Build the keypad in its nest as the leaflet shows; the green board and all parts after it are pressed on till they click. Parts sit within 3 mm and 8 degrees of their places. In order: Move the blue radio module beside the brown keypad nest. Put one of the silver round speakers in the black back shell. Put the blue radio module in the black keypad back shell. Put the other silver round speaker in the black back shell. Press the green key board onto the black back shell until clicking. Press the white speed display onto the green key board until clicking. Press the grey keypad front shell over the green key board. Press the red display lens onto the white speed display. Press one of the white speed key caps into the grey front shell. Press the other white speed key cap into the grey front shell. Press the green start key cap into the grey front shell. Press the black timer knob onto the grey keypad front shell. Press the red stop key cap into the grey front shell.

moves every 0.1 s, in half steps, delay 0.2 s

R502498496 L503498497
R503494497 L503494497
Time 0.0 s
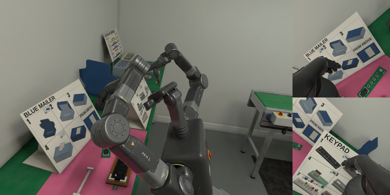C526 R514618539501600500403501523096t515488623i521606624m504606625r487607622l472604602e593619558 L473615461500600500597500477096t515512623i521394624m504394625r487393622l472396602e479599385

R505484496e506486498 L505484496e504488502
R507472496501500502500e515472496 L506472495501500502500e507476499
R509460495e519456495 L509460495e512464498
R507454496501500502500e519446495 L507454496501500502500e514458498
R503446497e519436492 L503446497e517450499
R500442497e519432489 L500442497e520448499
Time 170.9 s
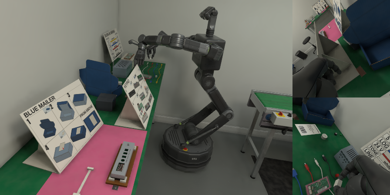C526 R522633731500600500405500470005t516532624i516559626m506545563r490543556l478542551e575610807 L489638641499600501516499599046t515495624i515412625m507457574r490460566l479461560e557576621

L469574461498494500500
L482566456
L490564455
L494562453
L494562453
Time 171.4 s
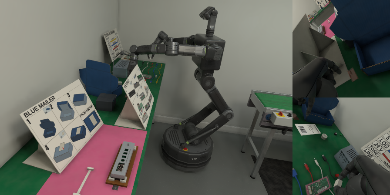C526 R522633731500600500405500470005t515532624i516559626m506545563r490543556l478542551e575610807 L481655634501600500511500599046t515495624i515412625m507457574r490460566l479461560e555590628

L494560449
L494554449
L498542456
L501528466
L504514480
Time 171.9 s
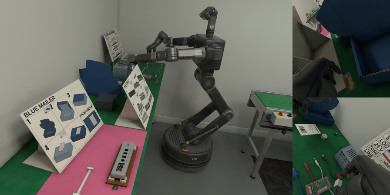C526 R522633731500600500405500470005t515532624i516559626m506545563r490543556l478542551e575610807 L479670622501600500511500599046t515495624i515412625m507457574r490460566l479461560e556600628

L503504490
hold
hold
hold
hold
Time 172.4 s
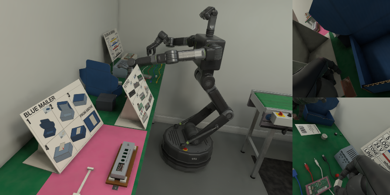C526 R522633731500600500405500470005t515532624i516559626m506545563r490543556l478542551e575610807 L479673619500600500511500599046t515495624i515412625m507457574r490460566l479461560e556601628

hold
L504498498
hold
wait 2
L504510496
L508522497
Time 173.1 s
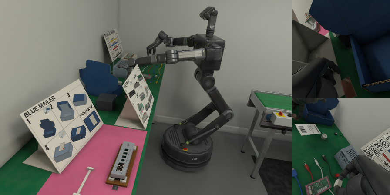C526 R522633731500600500405500470005t515532624i516559626m506545563r490543556l478542551e575610807 L479673619500600500511500599046t515495624i515412625m507457574r490460566l479461560e556601627

L508530497500502500500
L506526497
L504518498
hold
hold
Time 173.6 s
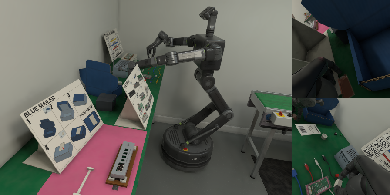C526 R522633731500600500405500470005t515532624i516559626m506545563r490543556l478542551e575610807 L480679618500600500512500599046t515495624i515412625m507457574r490460566l479461560e557605628

Lt500496500i500504500
Lt500490500i500506500
L502498498t500489500i500506500
L502492498t500495500i500506500
L504484498t501497500i500506500
L504472498t500501500i500501500
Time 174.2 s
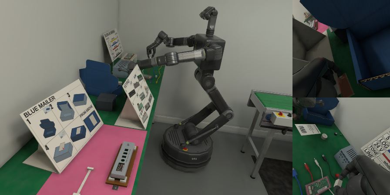C526 R522633731500600500405500470005t515532624i516559626m506545563r490543556l478542551e575610807 L480679618500600500512500599036t515488624i515417625m507457574r490460566l479461560e557605628

L504464500t500496500i500504500m500500499r500500499l500500499
L504458500t500490500i501508500m500500497r500500497l500500497
L504454498t501489499l501500497
L504468498t501489499i501510499m500500497r500500497
Li501511499m500500497r500500497l501499498
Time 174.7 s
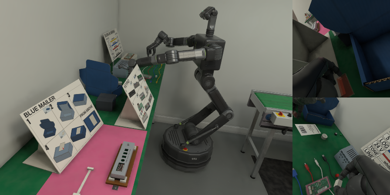C526 R522633731500600500405500470005t515532624i516559626m506545563r490543556l478542551e575610807 L480672618500600500512500599034t515486625i515420625m507457573r490460564l479461558e556598623

Lm500500497l500500498
Lm500500497r500500497l500500498
Lm500500497r500499497l500500498
L507500509
L518504522m500500497r500499498l500499498
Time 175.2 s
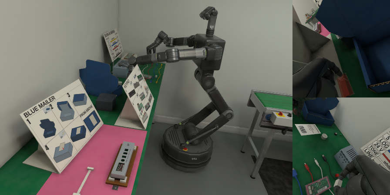C526 R522633731500600500405500470005t515532624i516559626m506545563r490543556l478542551e575610807 L480669618500600500512500599033t515486624i516420625m507456568r490460559l479460554e556597623

L533510537
L546514546500502500500
L559514543500504500500m500499498r500499498l500499499
L566510529500506500500
L573504516500508498500
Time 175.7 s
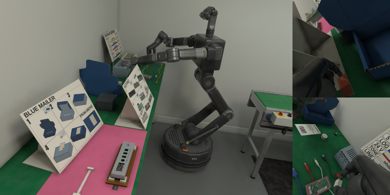C526 R522633731500600500405500470005t515532624i516559626m506545563r490543556l478542551e575610807 L489672627500600500513500599033t515486624i516420625m507456564r490459557l479459552e557595618

L579502511502510498500m500499499r499498499
L585502513502512498500
L581502517500514500500
L574502526500514498500
L565504535500514498500e505488490
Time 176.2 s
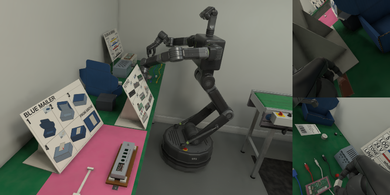C526 R522633730500600500405500470005t515532624i516559626m506545563r490543556l478542551e575610807 L506673630500600500521500598034t515486624i516420625m507455563r490457556l478458551e562590605

L555510539500514498500
L545518536500512500500
L532522523500508500500
L515522511
L506516502
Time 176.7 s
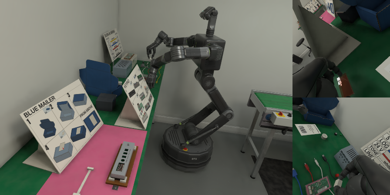C526 R522633731500600500405500470005t515532624i516559626m506545563r490543556l478542551e575610807 L521677639500600499533501595034t515486624i516420625m507455563r490457556l478458551e562589604

L502506500502500498500
hold
hold
hold
hold
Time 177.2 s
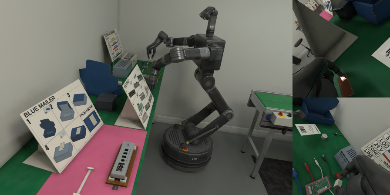C526 R522633731500600500405500470005t515532624i516559626m506545563r490543556l478542551e575610807 L521679639501600500533500594034t515486624i515420625m507455563r490457556l478458551e562591604

L500500500
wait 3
Lt500495500i500506500
Lt501500500i500500501
Lt500501500i500499500
L502502498t500501500i500498500
Lt500502500i501497500
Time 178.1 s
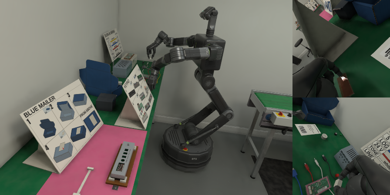C526 R522633731500600500405500470005t515532624i516559626m506545563r490543556l478542551e575610807 L521679639501600500533500594036t515488625i515419626m507455563r490457556l478458551e562591605

Lt500503500i501497500
L502500498500500500500t500507500i501491500m500501504r500502504l500501502
Li500490500m500502507r500501503l501503503
Li500490500m500502507r500502507l501502505
Li499495499m500500507r500500504l500501503
L502492498i499501500r500500504l500500502
